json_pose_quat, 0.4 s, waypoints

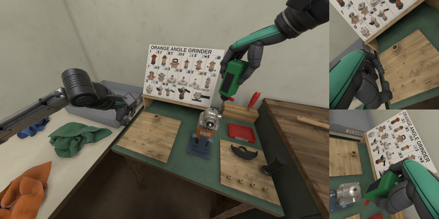R 483 -211 370, 1 0 -100, 86 51 1, 36, tips 15 22 124, 21 72 125, 4 73 126, -12 68 122, -27 69 109. L 462 136 204, 1 0 -100, -96 27 -1, 7, tips 18 -31 106, 18 -63 108, 6 -44 74, -10 -40 66, -21 -39 59. Base. Head 0 31. Camera 156 0 514, 77 0 -64, 0 -100 0
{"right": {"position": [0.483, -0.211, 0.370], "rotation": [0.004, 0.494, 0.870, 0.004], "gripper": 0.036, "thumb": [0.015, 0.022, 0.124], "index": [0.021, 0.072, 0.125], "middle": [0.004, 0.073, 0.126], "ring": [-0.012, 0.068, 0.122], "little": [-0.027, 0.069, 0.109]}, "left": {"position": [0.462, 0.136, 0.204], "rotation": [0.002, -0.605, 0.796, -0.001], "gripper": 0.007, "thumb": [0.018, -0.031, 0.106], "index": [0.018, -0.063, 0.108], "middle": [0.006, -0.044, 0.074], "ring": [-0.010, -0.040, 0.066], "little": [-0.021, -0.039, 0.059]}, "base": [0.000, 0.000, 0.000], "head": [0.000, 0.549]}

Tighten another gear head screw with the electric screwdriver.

{"right": {"position": [0.482, -0.211, 0.368], "rotation": [0.003, 0.494, 0.870, 0.003], "gripper": 0.021, "thumb": [0.017, 0.057, 0.112], "index": [0.020, 0.051, 0.119], "middle": [0.004, 0.062, 0.123], "ring": [-0.012, 0.064, 0.121]}, "left": {"position": [0.462, 0.136, 0.203], "gripper": 0.008}}
